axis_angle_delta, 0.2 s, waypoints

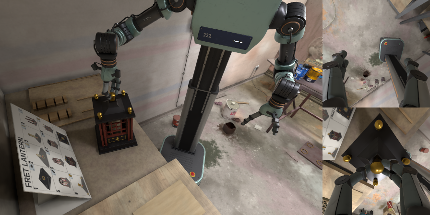R 415 -418 1146, 0 0 -100, -100 5 0, 22, tips 0 -20 145, 12 20 146, -12 20 146. L 270 285 1055, 0 0 -100, 0 -100 0, 126, tips 0 75 145, 12 -74 147, -12 -74 147. Base. Camera 991 -88 1669, -73 -13 -67, -26 96 11

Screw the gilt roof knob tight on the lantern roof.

right position: -0.1 -0.1 0.0; rotation: 0.00 0.00 -1.00 43.3; gripper: 0.8; thumb: 0.0 1.2 -0.5; index: 0.0 -1.0 -0.3; middle: 0.0 -0.8 -0.2
left position: 0.0 -0.1 0.0; rotation: -0.69 -0.41 0.59 0.4
base: 0.0 0.0 0.0
